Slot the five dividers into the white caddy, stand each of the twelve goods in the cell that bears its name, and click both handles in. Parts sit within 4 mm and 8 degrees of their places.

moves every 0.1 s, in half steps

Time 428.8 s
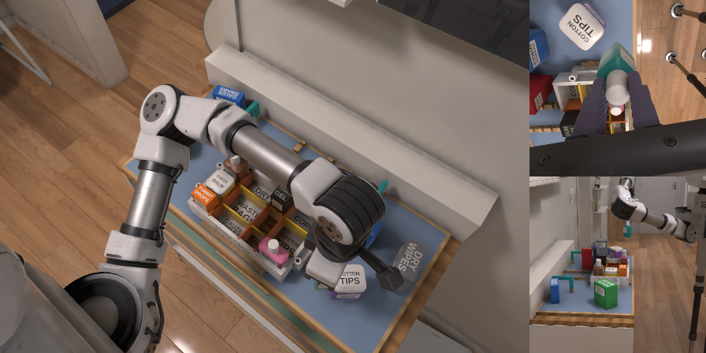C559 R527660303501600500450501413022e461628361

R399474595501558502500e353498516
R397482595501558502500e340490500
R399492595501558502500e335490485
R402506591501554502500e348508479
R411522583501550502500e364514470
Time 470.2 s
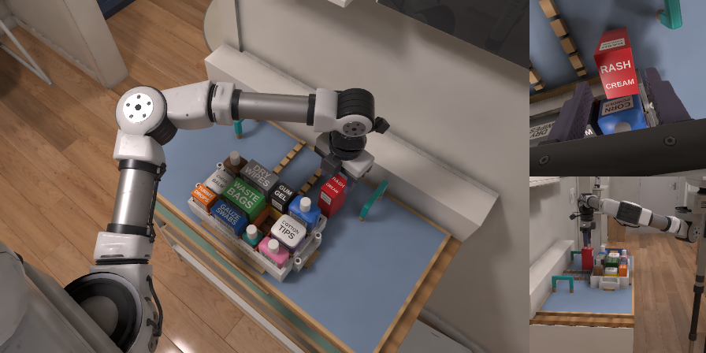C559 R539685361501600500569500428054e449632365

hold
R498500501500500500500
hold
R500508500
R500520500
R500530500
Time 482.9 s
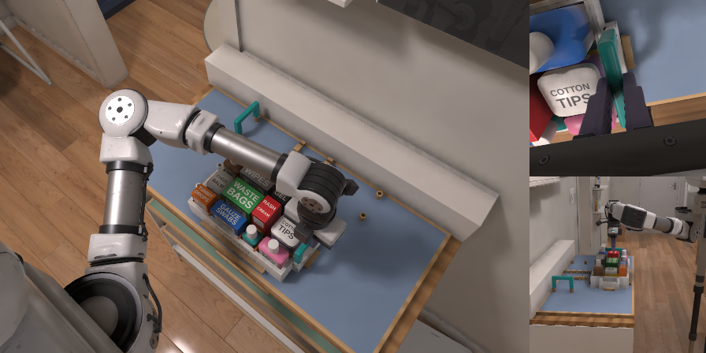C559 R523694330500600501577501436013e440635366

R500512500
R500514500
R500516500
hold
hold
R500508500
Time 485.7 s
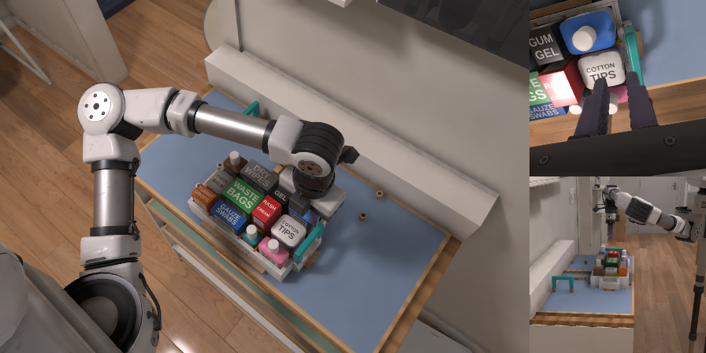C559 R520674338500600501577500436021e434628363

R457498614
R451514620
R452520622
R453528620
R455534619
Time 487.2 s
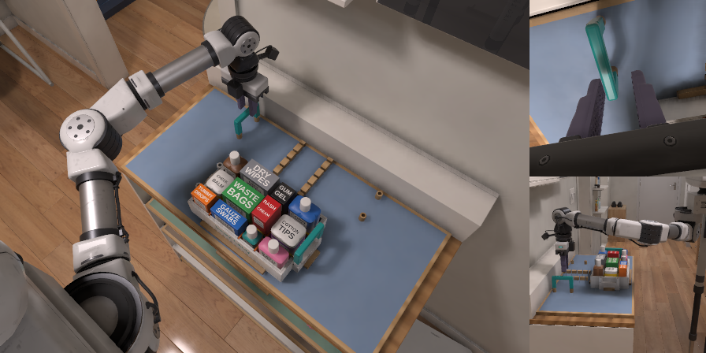C559 R488694421501600500577500436029e418647365

R494508522
hold
hold
hold
R503512501
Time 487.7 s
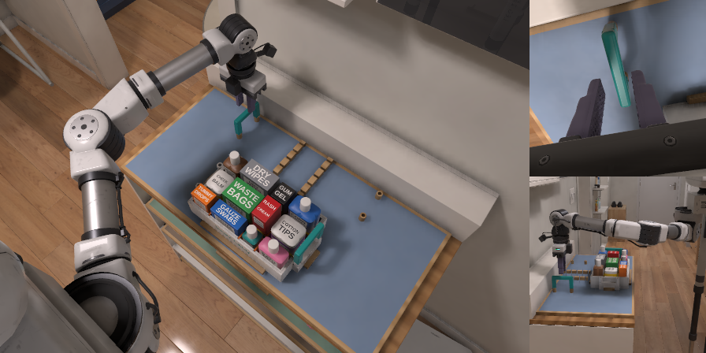C559 R487695424501600501577500436029e418648365

R503526501
R502536499
R500532500
R500524500
R500514500500500500471
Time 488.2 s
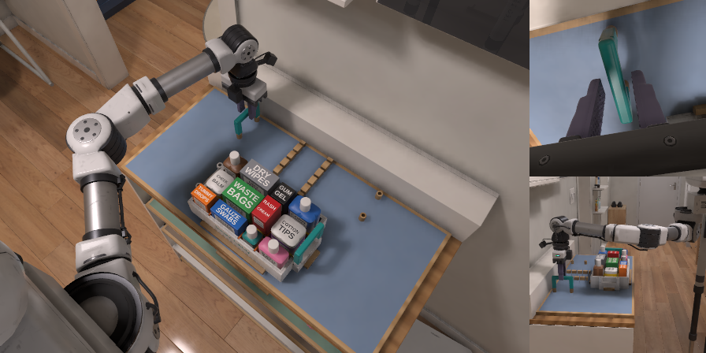C559 R487701424501600501577500436029e418651365

R500508500
R500504500
hold
hold
hold
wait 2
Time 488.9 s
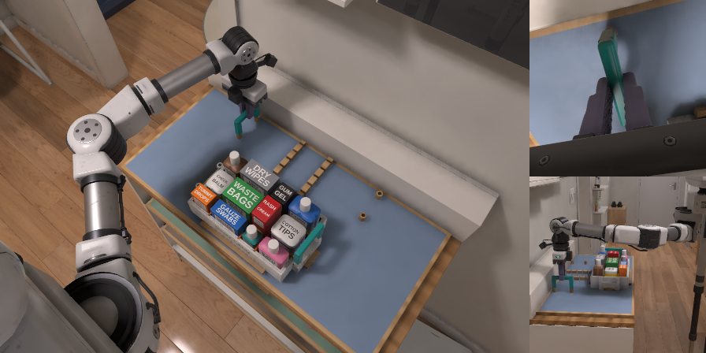C559 R487703424501600501577500436013e418652365

R500476500
R500448500
R499412498e508464499
R496396491
R484408468
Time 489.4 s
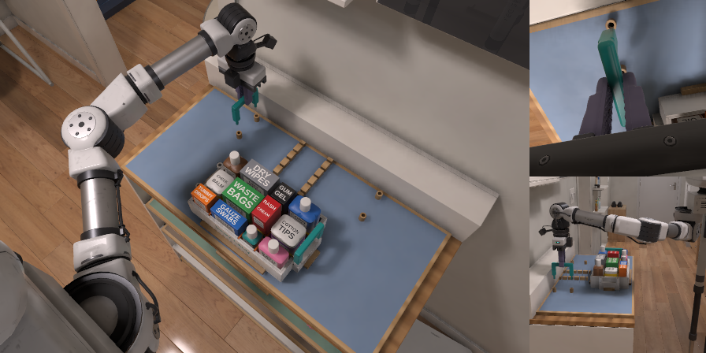C559 R487688424501600501577500436013e419645365

R471436441
R455466408e416458460
R445484384e400460447
R437506370
R439518371
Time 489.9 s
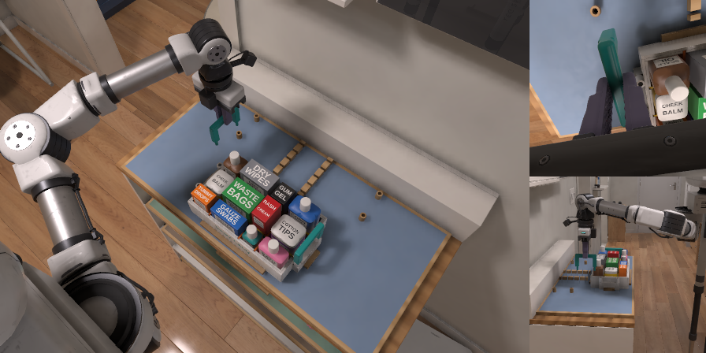C559 R474680398500600502577501436013e399637354

R446530382
R452534396
R466536423
R477532451
R490520476
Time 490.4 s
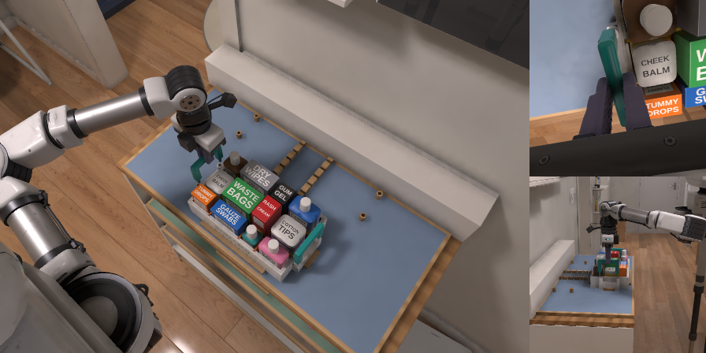C559 R465688378500600501577501436013e382640343

hold
hold
hold
R500504500
R501506502
R501510502499502498500
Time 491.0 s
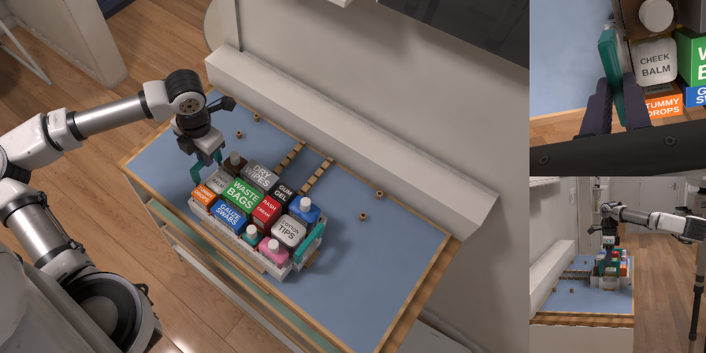C559 R465689378500600501577501436013e381640343

R500512500
R500512500
R500510500
hold
hold
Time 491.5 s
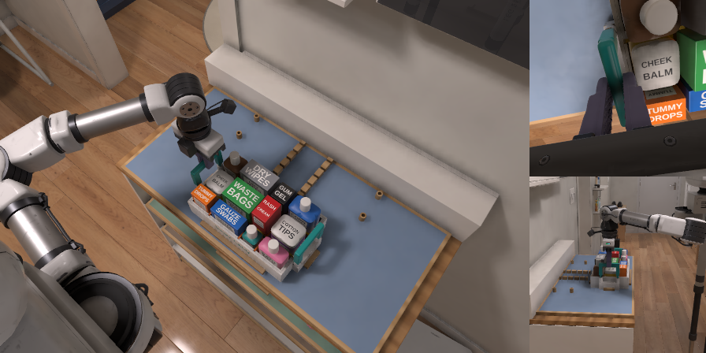C559 R465691378501600501577500436013e381642343

hold
R500506500
R500514500
R500518500
R500516500
R500514500
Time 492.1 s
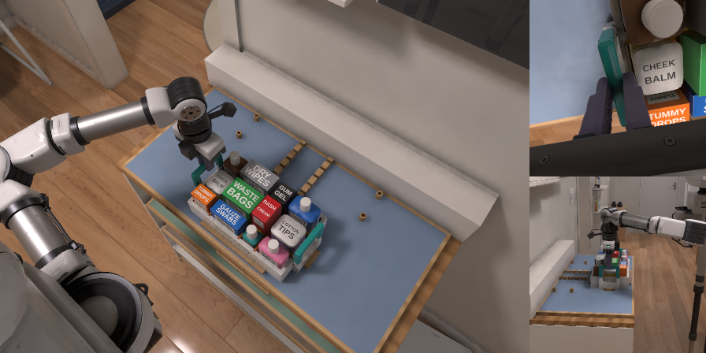C559 R465694378501600501577500436013e381643343

R500512500
R500514500
R500516500
hold
hold
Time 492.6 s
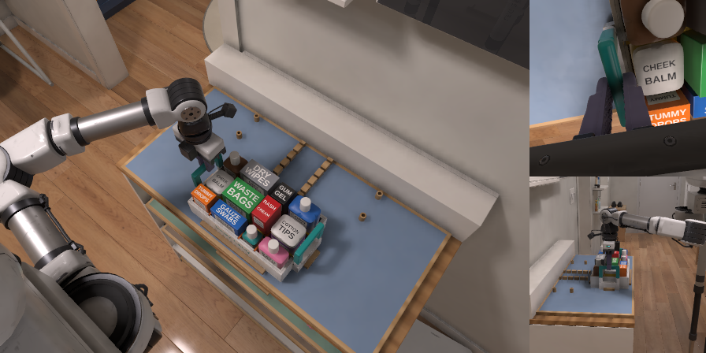C559 R465694378501600501577500436013e381643343

R500510500
R500504500
R500500500
R500498500
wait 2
R500498500500500500512
R500500500
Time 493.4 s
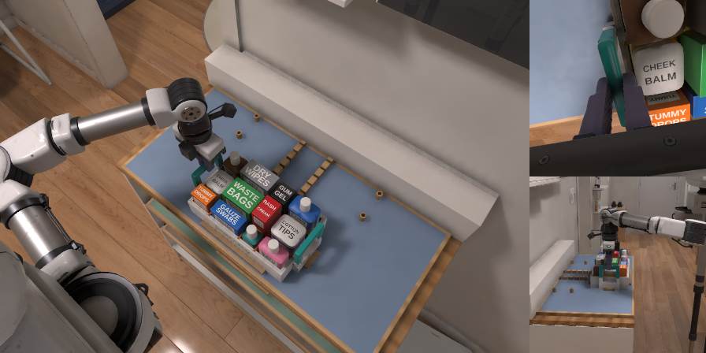C559 R465694378500600501577500436013e381643343

hold
hold
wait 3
R500480500500500500540
R497454503500500500540
R488420512500500500540
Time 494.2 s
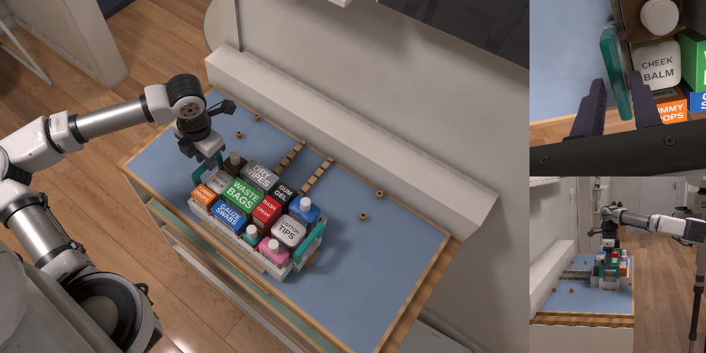C559 R465692378501600501577500436025e381641343

R475400519500500500540
R466400527501500502540
R461414532499500503540
R466438527498500501540
R475460519500500500540
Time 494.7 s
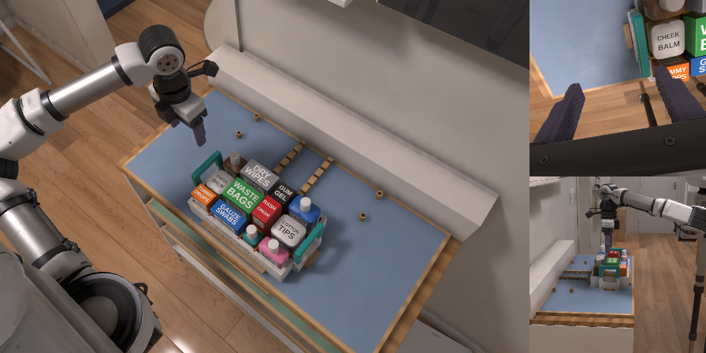C559 R457668384500600500576500435079e381632339

R487480510500500500531
hold
hold
hold
hold
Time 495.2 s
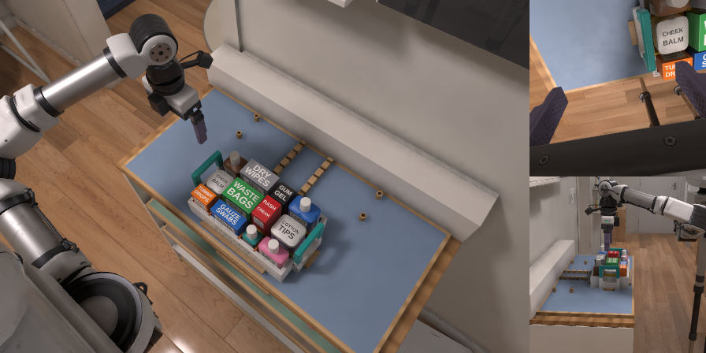C559 R456666385500600500576500435110e381631339

hold
hold
hold
hold
hold
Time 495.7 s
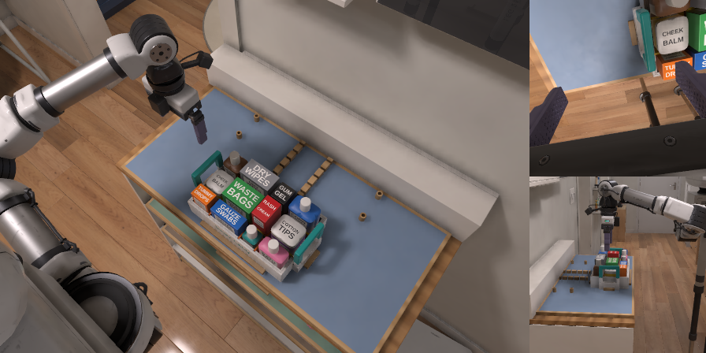C559 R456666385500600500576500435110e381631339

done
